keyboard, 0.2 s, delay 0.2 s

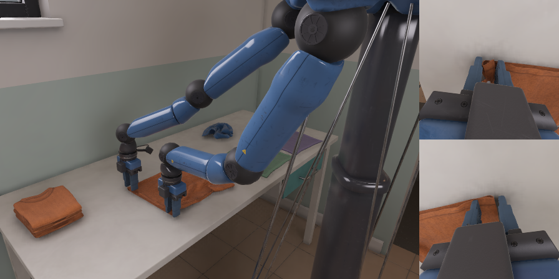R -299 661 1047, 0 100 0, -74 0 68, 33. L -117 665 891, 0 100 0, -74 0 67, 26. Base. Camera 1484, 1 40 92, 100 -2 0

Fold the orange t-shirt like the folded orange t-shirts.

L> x10
